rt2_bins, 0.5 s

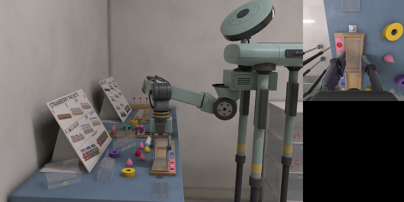R 524 312 57, 0 0 -100, 100 -1 0, 43. Base. Camera 491 1388 447, 6 -98 -16, -100 -7 1

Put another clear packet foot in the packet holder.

0 128 128 124 128 128 128 171 128 128 128
